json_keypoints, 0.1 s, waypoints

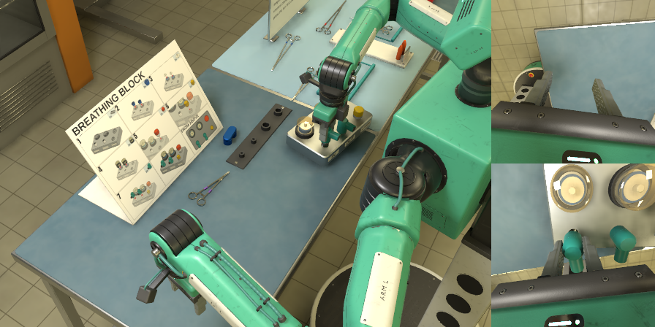R 382 -3 94, 0 0 -100, 13 -99 0, 29. L 275 624 181, -1 -1 -100, 100 -8 -1, 62. Base. Camera -156 938 1158, 44 -50 -75, -75 -66 0
{"right": {"points": [381.6, -3.4, 214.1, 378.4, 21.2, 94.2, 384.9, -27.0, 94.0]}, "left": {"points": [275.6, 624.9, 301.5, 315.6, 620.9, 181.1, 233.5, 627.4, 181.8]}, "base": [0.0, 0.0, 0.000]}

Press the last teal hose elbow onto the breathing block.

{"right": {"points": [381.1, -3.4, 203.9, 380.6, 6.9, 83.9, 381.5, -13.1, 83.9]}, "left": {"points": [274.9, 623.7, 301.2, 315.0, 620.3, 180.9, 233.0, 627.3, 181.5]}, "base": [-0.1, 0.0, 0.000]}
